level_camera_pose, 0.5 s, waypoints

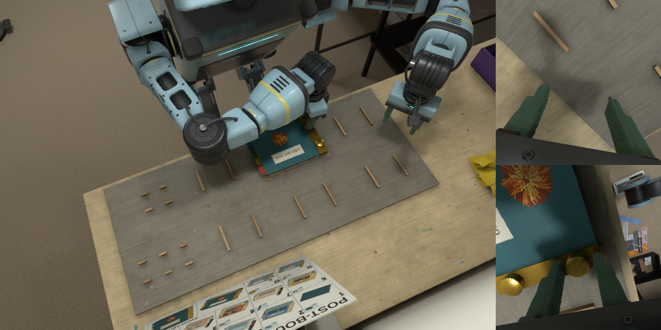R 132 901 601, 0 100 0, -28 0 96, 34. L 367 845 542, 0 100 0, -86 0 52, 64. Base. Camera 954, -4 89 45, 100 4 0
R533725400500600500472500596034 L592711386500600500414500552064 B500500500

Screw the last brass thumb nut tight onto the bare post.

R533725400500600500485500599000
